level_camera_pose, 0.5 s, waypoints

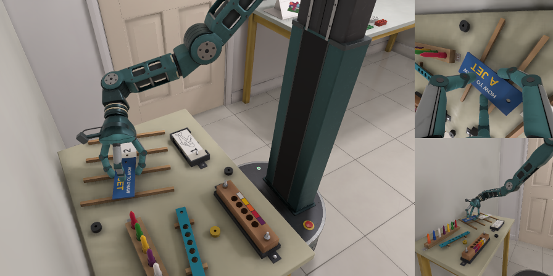R -234 624 564, 6 89 -45, -12 46 88, 52, tips 0 -25 149, 33 19 152, -34 19 152. Base. Camera 678, -1 66 75, 100 1 0
R442656391506589455488546588052t500500500i500500500m500500500 B500500500

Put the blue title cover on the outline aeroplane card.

R442640391506589455488546588037t500500499i482490494m518490494
